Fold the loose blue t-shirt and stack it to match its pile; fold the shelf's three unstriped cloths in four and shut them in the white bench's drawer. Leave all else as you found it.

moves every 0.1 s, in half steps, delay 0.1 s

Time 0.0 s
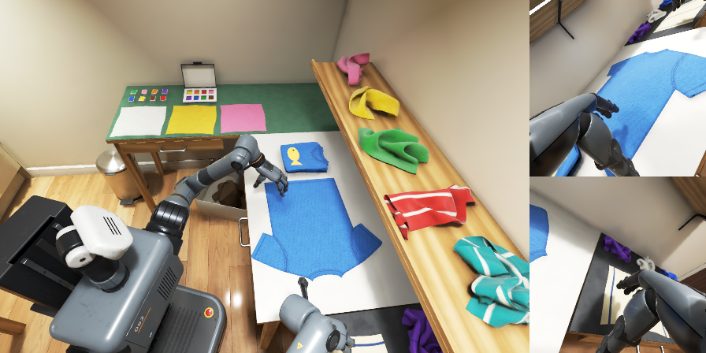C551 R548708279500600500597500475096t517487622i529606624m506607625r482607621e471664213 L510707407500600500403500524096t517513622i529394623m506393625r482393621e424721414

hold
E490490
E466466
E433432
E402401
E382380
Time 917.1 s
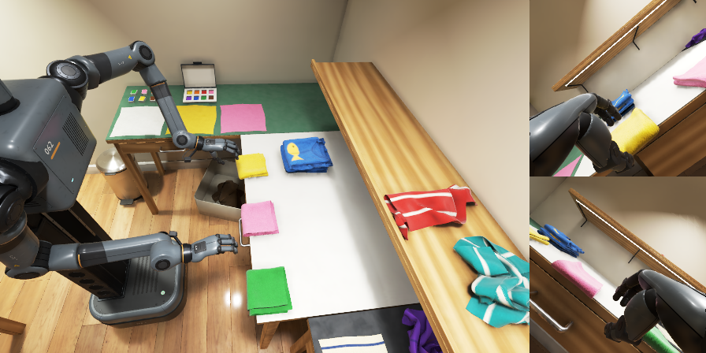C551 R472718348562576518574436521040t517519624i526575625m506575625r485576621e340681319 L466709448552585505415553493060t517492624i527415624m506415624r484415621e379619493

R527498506 L526500504 B486500500
R528498504 L528500504 B486500500
R530498504 L528498504e516500491 B485500500
R530500504 L531498507e516500491 B484500500
R530500504 L532500505e516500491 B484500500
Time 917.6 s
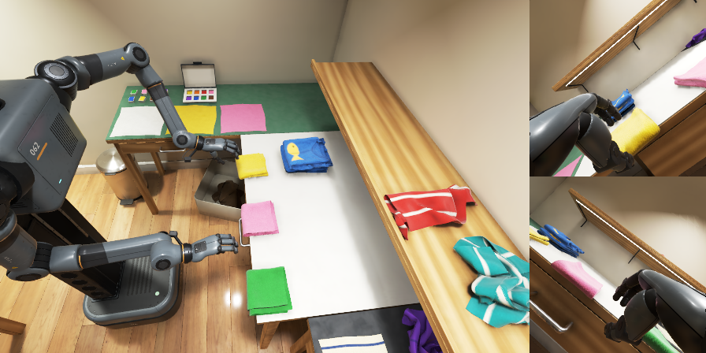C551 R472718348562577518574436521040t517519624i526575625m506575625r485576621e339683318 L466709448552585505415553493060t517492624i527415624m506415624r484415621e374620490

R530500504 L530498502 B484500499
R532498505 L530500504 B484500499
R530500504 L530500504 B484500500
R530500504 L530500504 B485500500
R528498504 L528500504 B486500500
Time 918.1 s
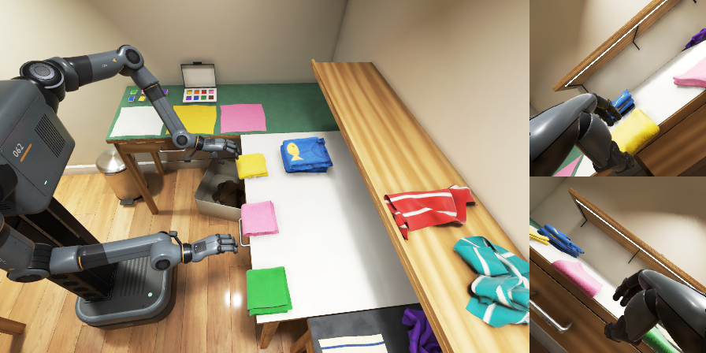C551 R472718348562577518574436521040t517519624i526575625m506575625r485576621e339684318 L466709448552585505415553493060t517492624i527415624m506415624r484415621e369621487

R526500504 L526500504 B487500500
R524500503 L524498503 B488500500
R520500502 L522498503 B489500500
R518500502 L518500504 B491500501
R516500503 L514500503e510498494 B493500501
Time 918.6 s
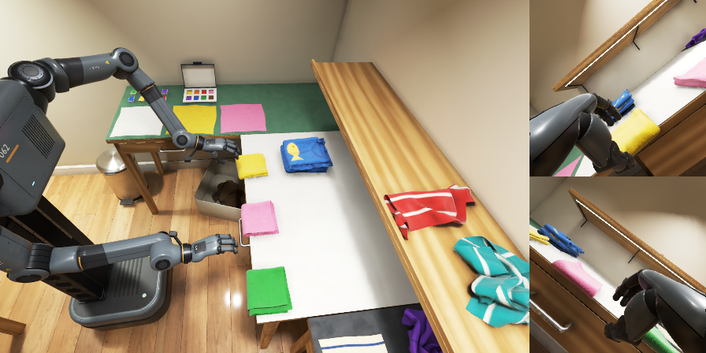C551 R472718348562577518574436521040t517519624i526575625m506575625r485576621e339684318 L466709448552585505415552493060t517492624i527415624m506415624r484415621e366623484

R513500505 L511500504 B494500501
R508500502 L510500500 B495500500
hold
R500498498
hold
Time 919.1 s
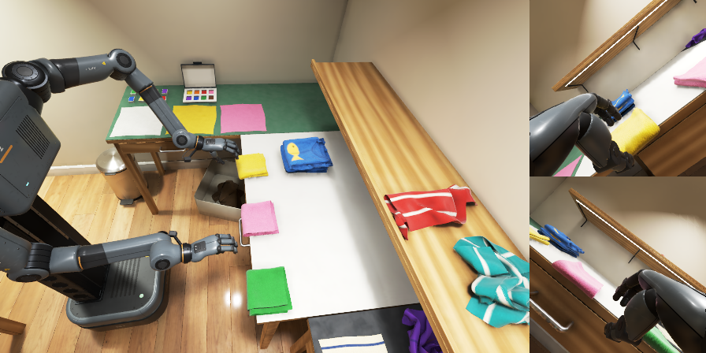C551 R471718348562576518574436521040t517519624i526575625m506575625r485576621e339684318 L466708448552585505415553493060t517492624i527415624m506415624r484415621e365622483

hold
hold
hold
E503500
E518499
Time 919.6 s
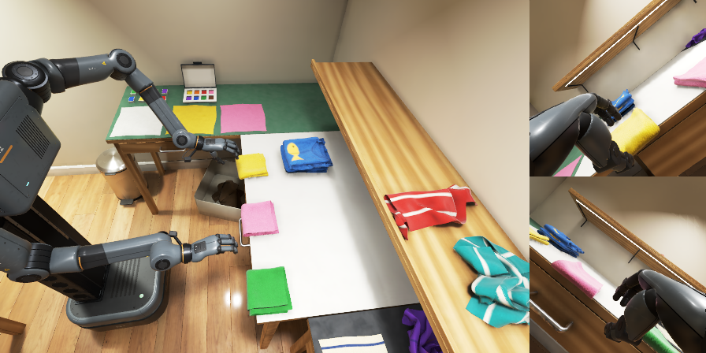C551 R472718348562576518574436521040t517519624i526575625m506575625r485576621e339684318 L466708448552585505415553493060t517492624i527415624m506415624r484415621e365622483

E543499
E574498
E604498
E629497
E647496
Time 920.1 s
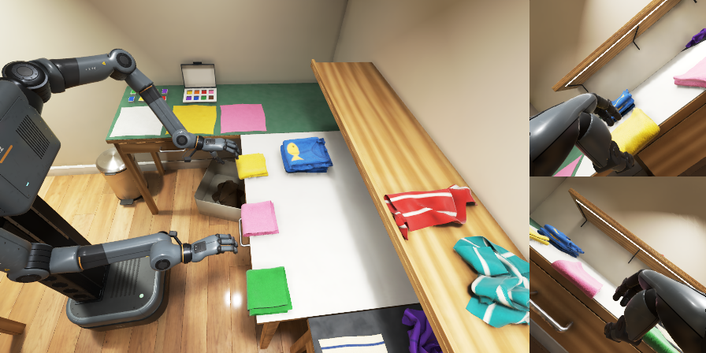C551 R472718348562577518574436521040t517519624i526575625m506575625r485576621e339684318 L466709448552585505415553493060t517492624i527415624m506415624r484415621e365622483

E656496
E656496
E647497
E629497
E605498
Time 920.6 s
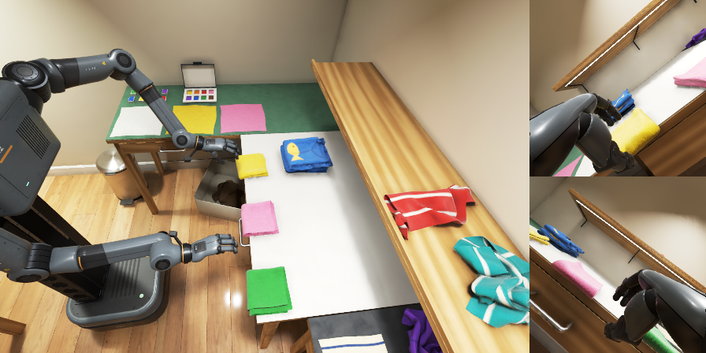C551 R472718348562577518574436521040t517519624i526575625m506575625r485576621e339684318 L466709448552585505415553493060t517492624i527415624m506415624r484415621e365622483

E573498
E541499
hold
hold
hold
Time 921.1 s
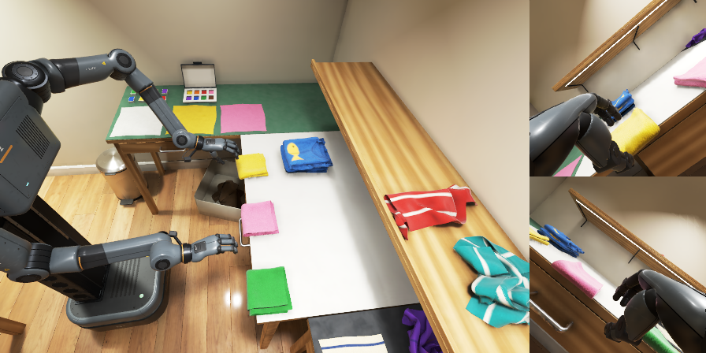C551 R472718348562577518574436521040t517519624i526575625m506575625r485576621e339684318 L466709448552585505415553493060t517492624i527415624m506415624r484415621e365622483

hold
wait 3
R500504500 L500498500
R500510500e500510500 Le497502504
R500516500e500520498 Le495506505
R500522500e500526498 Le495508507
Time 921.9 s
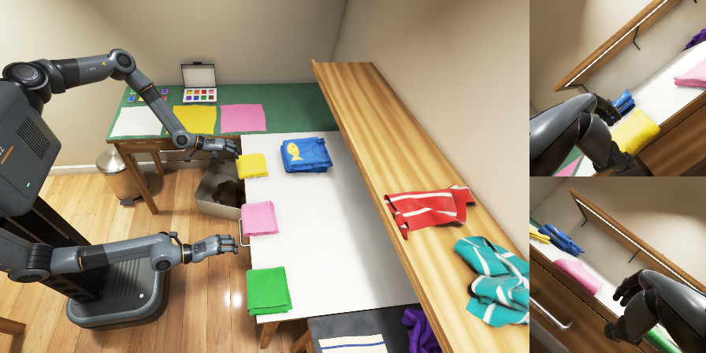C551 R472720348562577518574436521040t517519624i526575625m506575625r485576621e339686318 L466709448552585505415552493060t517492624i527415624m506415624r484415621e365623483

R500526500e500528500 Le495508507
R500530500e500532500 Le493510509
R500534500e500536500 Le491512509
R500538500e500538500 Le491514509
R500540500e500540500 Le491514509
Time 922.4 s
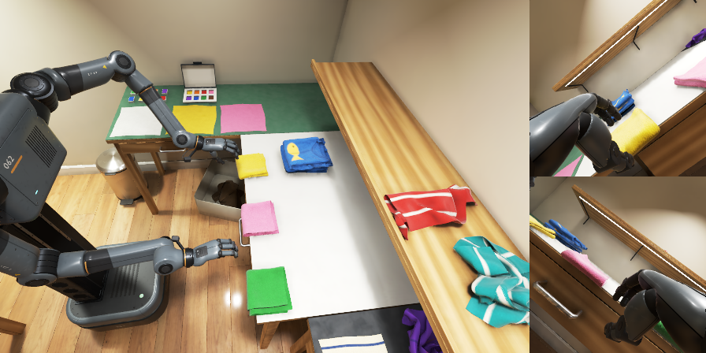C551 R472729348562577518574436521040t517519624i526575625m506575625r485576621e339695318 L466708448552585505415552493060t517492624i527415624m506415624r484415621e362626486

R500540500e500542500 Le491516509
R500540500e500542500 Le489516508
R500540500e500540500 Le489516507
R498538500e500538500 Le489516507
R500534500e498536500 Le491516505
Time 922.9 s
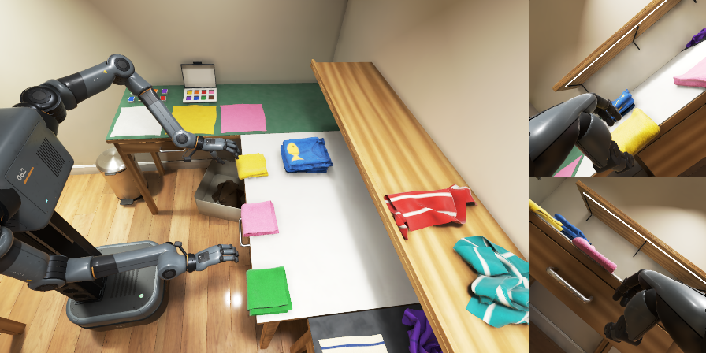C551 R472741348562576518574436521040t517519624i526575625m506575625r485576621e339707318 L466708448552585505415553493060t517492624i527415624m506415624r484415621e360631488

R500530500e500532500 Le491514505
R500526500e500528500 L500500498e493512503
R498522500e500522500 Le496510501
R500516500e500516500 L500502500e496508501
R500510500e500510500
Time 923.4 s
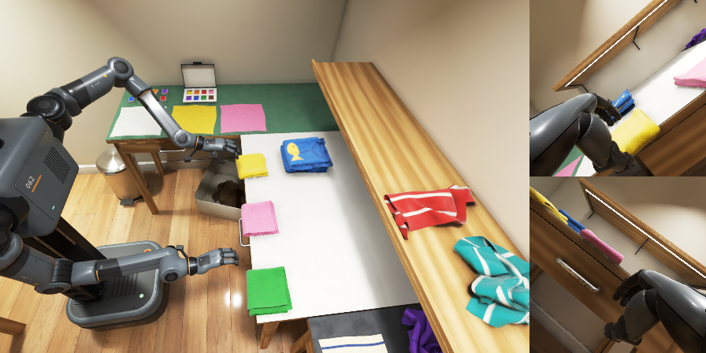C551 R472747348562576518574436521040t517519624i526575625m506575625r485576621e339714318 L466708448552585505415553493060t517492624i527415624m506415624r484415621e358634488

hold
hold
hold
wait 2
Re503500490
hold
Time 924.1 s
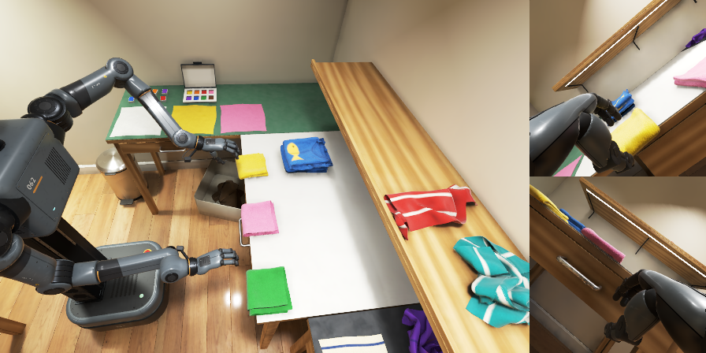C551 R472748348562577517574436521040t517519624i526575625m506575625r485576621e339714317 L466708448552585505415553493060t517492624i527415624m506415624r484415621e358634488

Re504500488
hold
hold
Re503500492
hold
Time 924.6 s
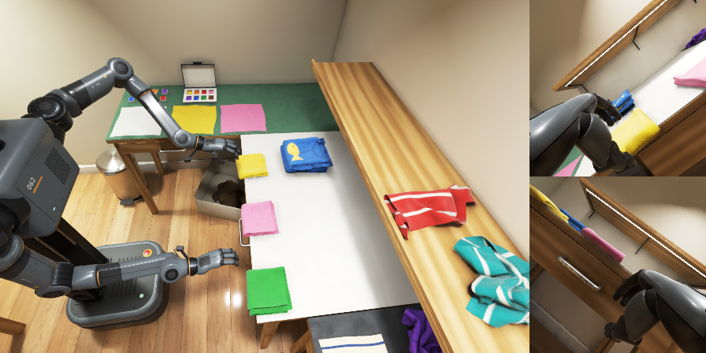C551 R472748348562577517574436521040t517519624i526575625m506575625r485576621e340714315 L466709448552585505415553493060t517492624i527415624m506415624r484415621e358634488

R500498502t500504500i500496500m500495500r500495500
R501488506t500505500i500495500e506500485
R502480512t500501500i500498500m500499500e510498471
R501476518t500508499i500496499m500498499r500498500
R501472520t500501500i500499500m500499500
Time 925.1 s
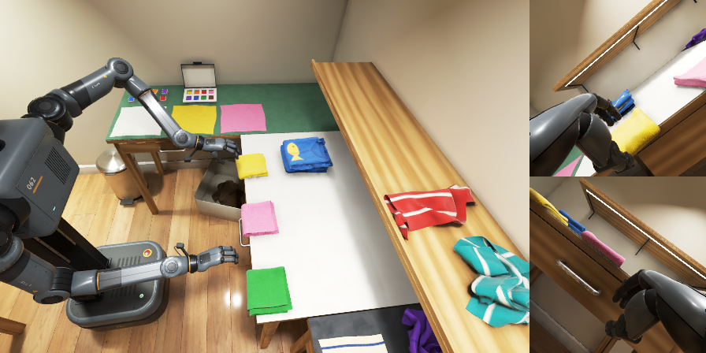C551 R472744350562577517574436521032t517523624i526571624m506572625r485571621e342714309 L466708448552585505415553493060t517492624i527415624m506415624r484415621e358634488

R501472522t500505499i500497499m500497499
R503476525t500498500i500500501m500499500
R502478529e521494477
R502486531e523494481
R501492533500502498500e518498499
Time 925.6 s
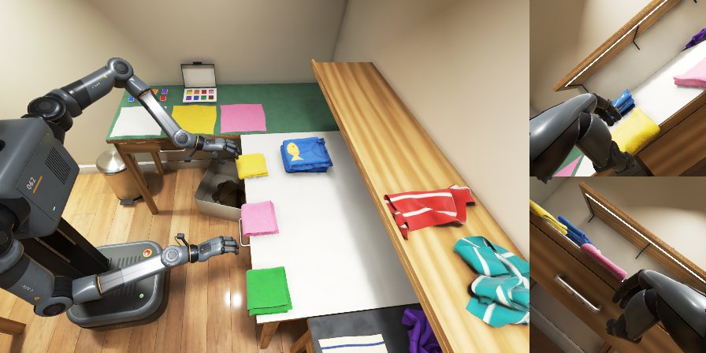C551 R472738358562577517574436521029t517524623i526570625m506569624r485570621e347712302 L466709448552585505415553493060t517492624i527415624m506415624r484415621e358634488

R501496536501504496500m500501500e512500514
R501500538501506496500e512500518
R501502538501508496500e516500514
R501504536503508496500e521498507
R501504536503506496500e526496504
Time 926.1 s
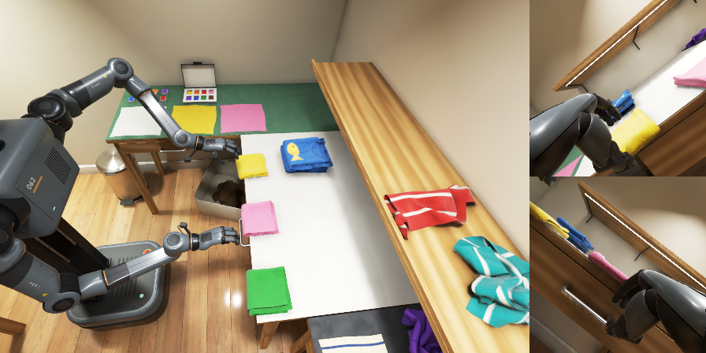C551 R473738368566574514572433515030t517524623i526570625m506570624r485570621e351712306 L466709448552585505415553493060t517492624i527415624m506415624r484415621e358634488

R501506536501506496500e530494502
R501510535501506496500e532492503
R499510532501506496500e530492504
R500510530501506496500e529492508
R500512526500504498500e525492510
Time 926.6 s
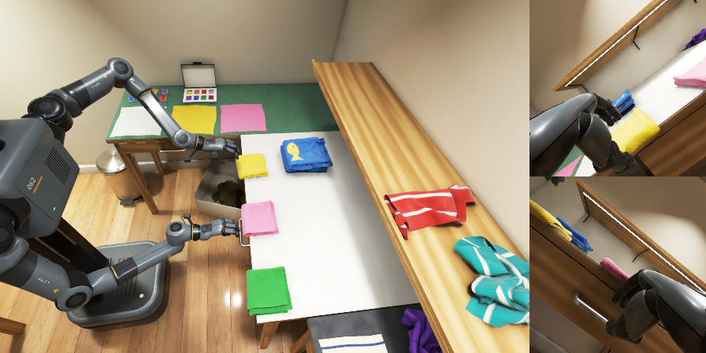C551 R473740377569571510570430510030t517524623i526570625m506570624r485570621e360710307 L466708448552585505415553493060t517492624i527415624m506415624r484415621e358634488

R501510520500502498500e517494510
Re507498505
R500500502
R498500500
hold
hold
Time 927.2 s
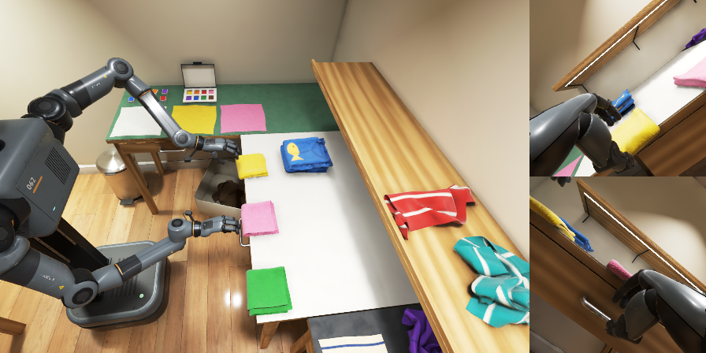C551 R473742379570571510570429510030t517524623i526570625m506570624r485570621e362710309 L466709448552585505415553493060t517492624i527415624m506415624r484415621e358634488

hold
R502502500
R506506501
R508508501
R508508501
R506508501
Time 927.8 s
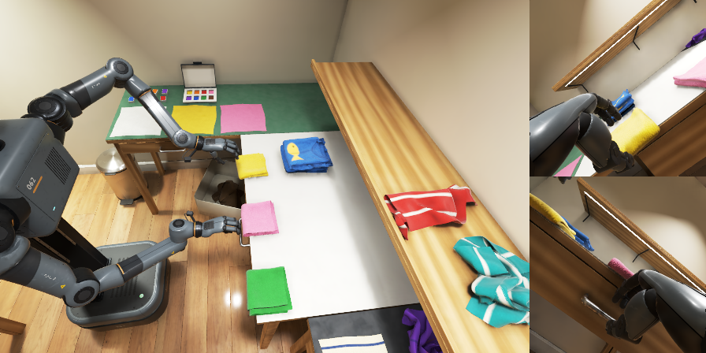C551 R474743380570571510570429510030t517524623i526570625m506570624r485570621e364709309 L466709448552585505415553493060t517492624i527415624m506415624r484415621e358634488

R506506501
R508506501
R508508501
R508508501
R508508501
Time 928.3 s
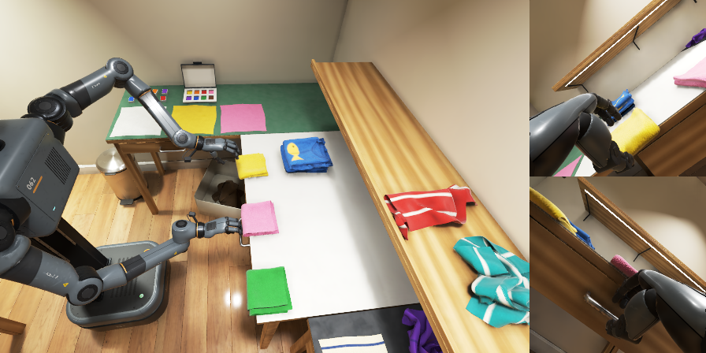C551 R476746380570571510570429510030t517524623i526570625m506570624r485570621e366708310 L466709448552585505415553493060t517492624i527415624m506415624r484415621e358634488

R506508501
R506508499
R508508501
R508508501
R508508501
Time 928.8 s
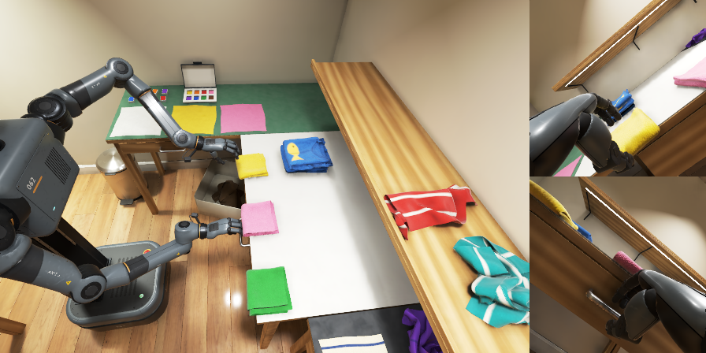C551 R479748380570571510570429510030t517524623i526570625m506570624r485570621e368707312 L466709448552585505415553493060t517492624i527415624m506415624r484415621e358634488

R506508501
R506506501
R508506501
R506508501
hold
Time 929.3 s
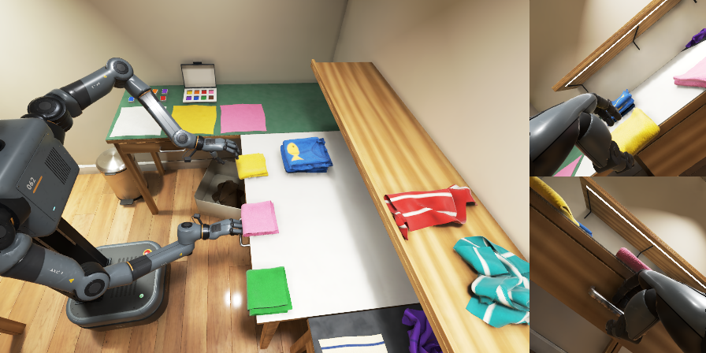C551 R481750381570571510570429510030t517524623i526570625m506570624r485570621e371706313 L466709448552585505415553493060t517492624i527415624m506415624r484415621e358634488

R500500500
hold
hold
Rt500503500i499494499m500497500r500496500
Rt500504500m500496500r500495500
Ri499494499m500496500r500495500
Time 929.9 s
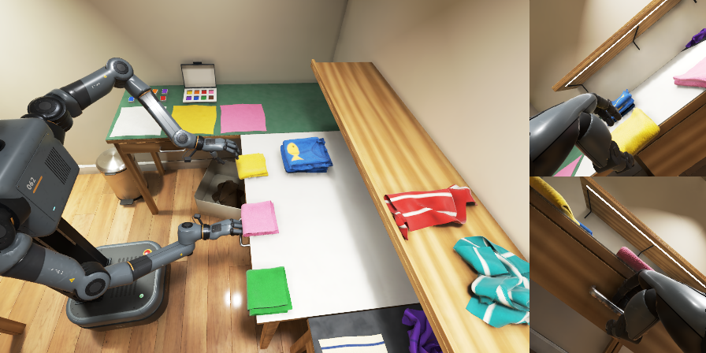C551 R481750381570571510570429510026t517525623i525567625m506569624r486568621e371706313 L466709448552585505415553493060t517492624i527415624m506415624r484415621e358634488

Rt500503500i500496500m500495500r500495500
Rt500503500i500497500m500495500r500495500
Ri500497500m500495500r500495500
Rt500503500i500496500m500495500r500495500
Rt500503500m500495500r500495500
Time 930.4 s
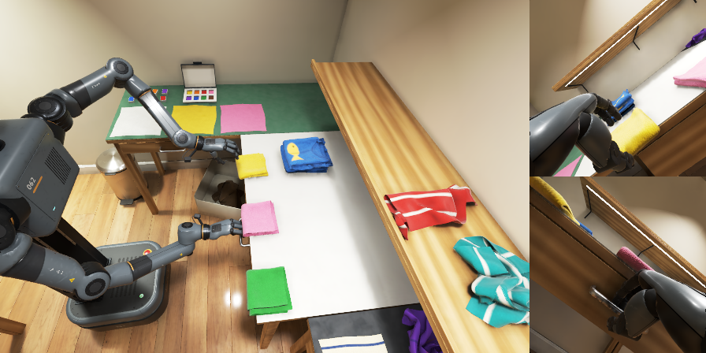C551 R481750381570571510570429510015t517529623i525561624m506562624r486561621e371706313 L466709448552585505415553493060t517492624i527415624m506415624r484415621e358634488

Rt500503500i500496500m500495500r500499500
Rt500504500i500501500m500495500r500500499
Rt500504500i500501500m500501500r500501499
Rt500504500m500501499
Rt500504500m500501499
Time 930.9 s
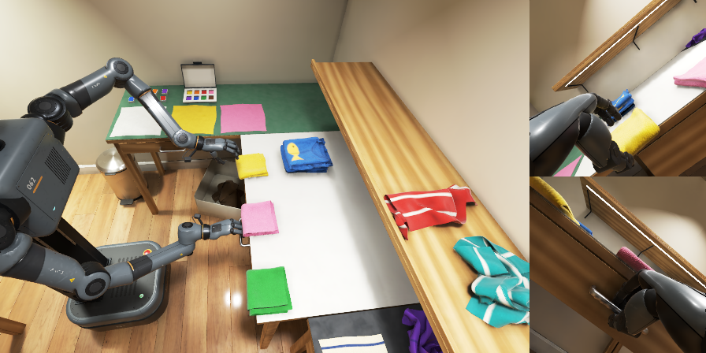C551 R481750381570571510570429510008t517535623i525560625m506559625r486561621e371706313 L466709448552585505415553493060t517492624i527415624m506415624r484415621e358634488

Rt500504500
Rt500504500
Rt501508497i500494498m500497498r500499500
Rt503521491i499487495m500492497r500497499
Rt505533482i498480491m500489495r500494498
Rm500489495
Ri498481491m500490495r500494498
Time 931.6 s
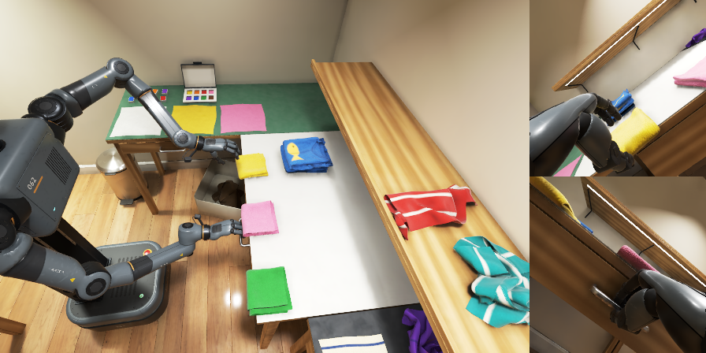C551 R481752380570571509571430510000t517544621i524556623m506555623r486559620e371706313 L466709448552585505415552493060t517492624i527415624m506415624r484415621e358634488

Rt504526486m500493497r500494498
Ri499483493
Rt504526486
Rt504527485
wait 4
R496486501t505529484i499483492m500494497r500497499
R488486500
R480486499
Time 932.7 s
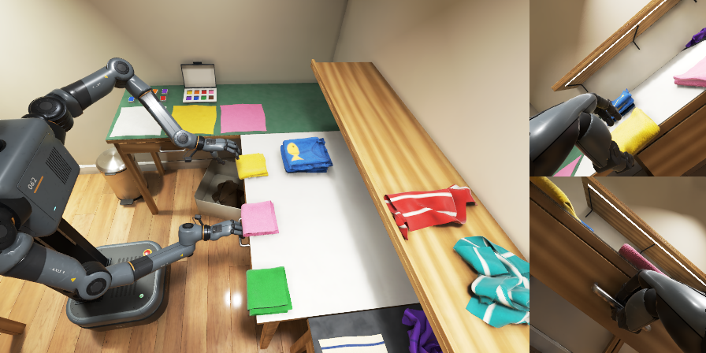C551 R481752380570571510570430510000t517544621i524555623m506553623r486557620e371706313 L466709448552585505415552493060t517492624i527415624m506415624r484415621e358634488

R476486499
R472486498
R470486498
R468486495
R466486495
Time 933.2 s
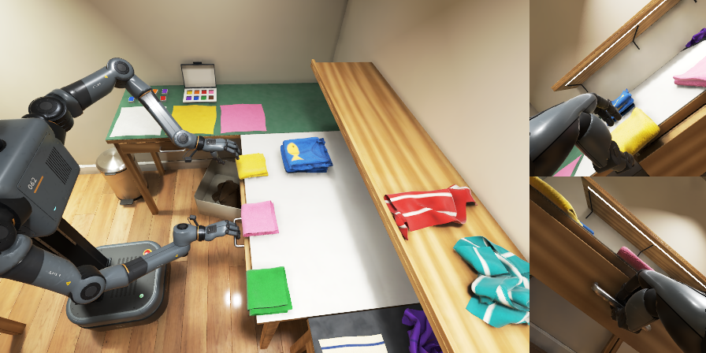C551 R474752380570571510570430510000t517544621i524555623m506553623r486557620e365709310 L466709448552585505415552493060t517492624i527415624m506415624r484415621e358634488

R464484495500502498500
R464484495
R462486495
R460486494
R458484494
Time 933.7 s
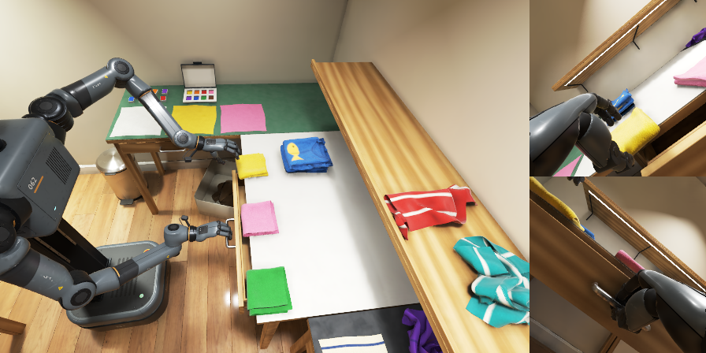C551 R465752379570571509571430510000t517544621i524555623m506553623r486557620e357711306 L466709448552585505415552493060t517492624i527415624m506415624r484415621e358634489

R460484494
R460486494
R459486492
R459484492
R459486492
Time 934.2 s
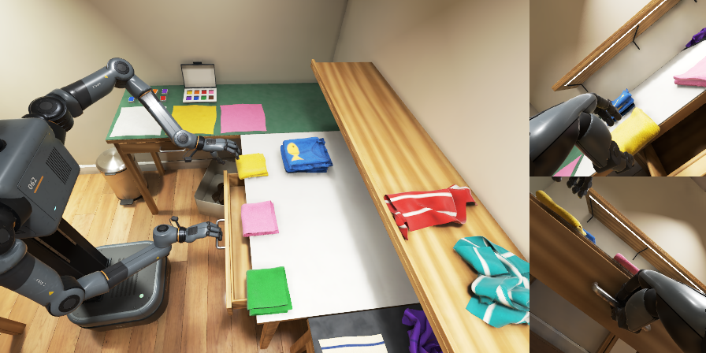C551 R454752377569571509571430510000t517544621i524555623m506553623r486557620e349712302 L466709448552585505415552493060t517492624i527415624m506415624r484415621e358634489

R461486492
R461486492
R463486493
R463486493501502496500
R465486493
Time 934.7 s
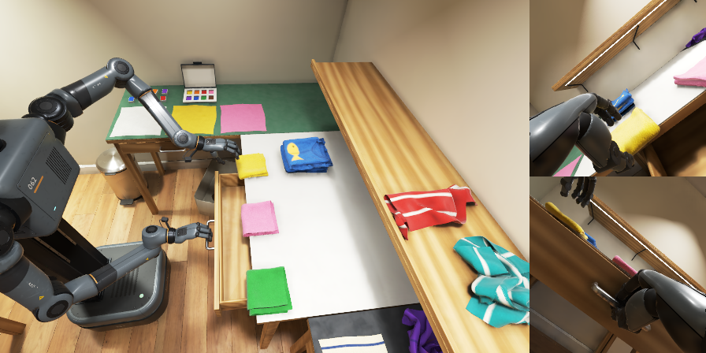C551 R445752376570571509570430510000t517544621i524555623m506553623r486557620e343712299 L466709448552585505415552493060t517492624i527415624m506415624r484415621e358634488

R467486493
R469488494
R471488494
R473488494
R477488493500502498500
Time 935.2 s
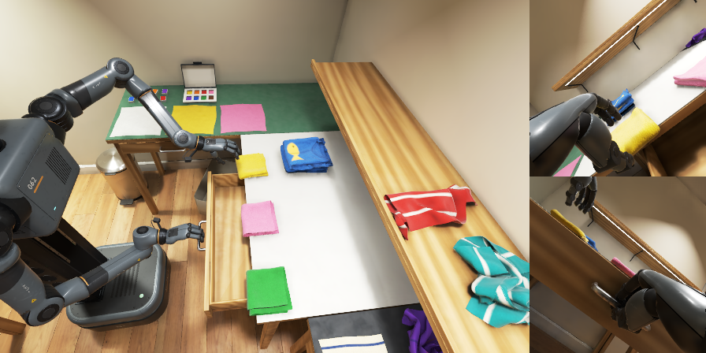C551 R437752375570571509570429509000t517544621i524555623m506553623r486557620e338712296 L466709448552585505415552493060t517492624i527415624m506415624r484415621e358634488

R481488493
R489488494
hold
hold
R497488495
R491488495
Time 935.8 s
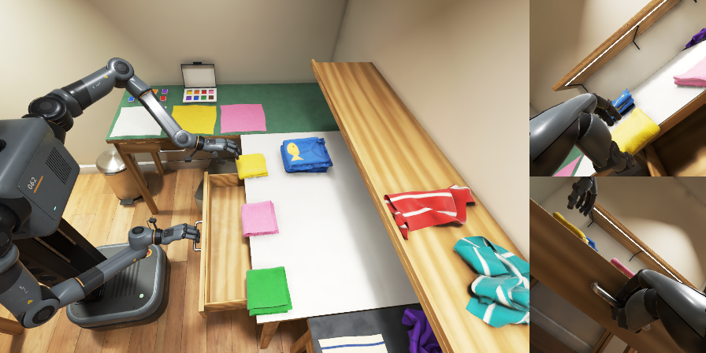C551 R434752375570571509570429509000t517545621i524555623m506553623r486557620e336712296 L466709448552585505415552493060t517492624i527415624m506415624r484415621e358634488

R487488494
R487488494
R487486494
R487488494
R487488494501502496500
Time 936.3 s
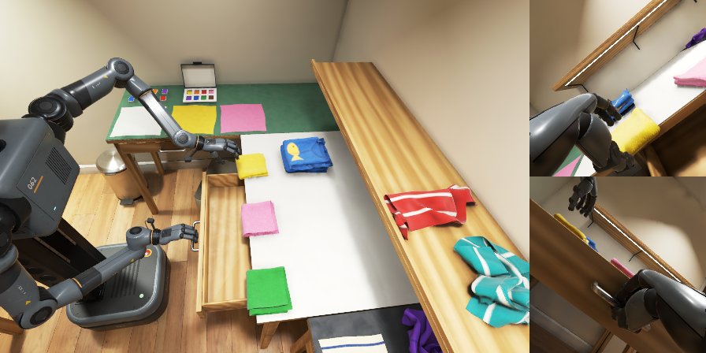C551 R431752375570571509570429509000t517545621i524555623m506553623r486557620e334712295 L466709448552585505415552493060t517492624i527415624m506415624r484415621e358634488

R485488494
R485488494
R487488494
R487488494
R487488494
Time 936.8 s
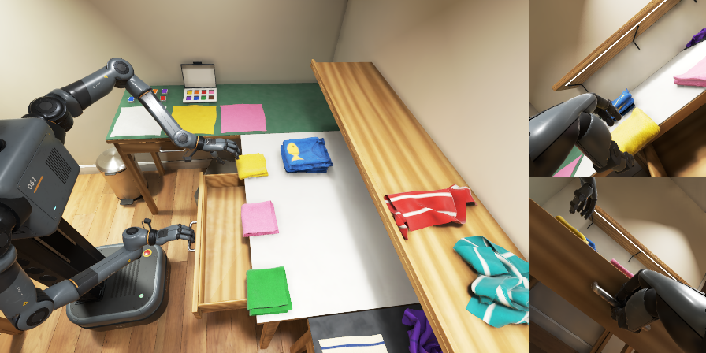C551 R428752374571570508569429509000t517545621i524555623m506553623r486558620e332711294 L466709448552585505415552493060t517492624i527415624m506415624r484415621e358634488

R487488494
R484488496
R485488494
R487488494502502498500
R487488494
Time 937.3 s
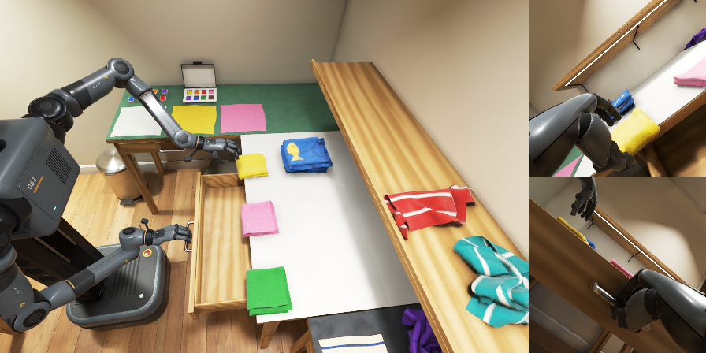C551 R425752374571570509569429509000t517545621i524555623m506553623r486558620e330711293 L466709448552585505415552493060t517492624i527415624m506415624r484415621e358634488

R486488496501502496500
R487488494
R485488494
R485488494
R486488496
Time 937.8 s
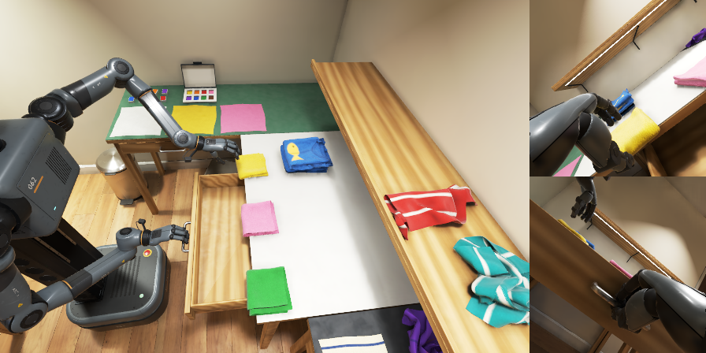C551 R422752374572569508569428508000t517545621i524555623m506553623r486558620e329711292 L466709448552585505415552493060t517492624i527415624m506415624r484415621e358634488

R486488496
R487488494
R485488494
R484490496
R486490496
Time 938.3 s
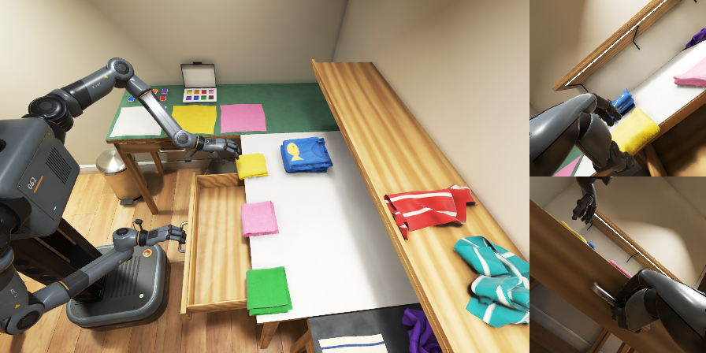C551 R419752373572569508569428508000t517545621i524555623m506553623r486558620e327710291 L466709448552585505415552493060t517492624i527415624m506415624r484415621e358634488

R487490494500502498500
R485490494
R484490496
R486488496
R487488494
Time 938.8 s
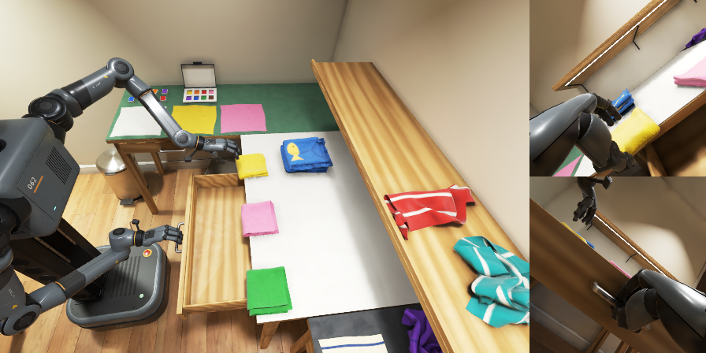C551 R415752373572569508569428508000t517545621i524555623m506553623r486558620e325710291 L466709448552585505415552493060t517492624i527415624m506415624r484415621e358634488

R486490496
R486490496
R484490496
R484490496
R485490494
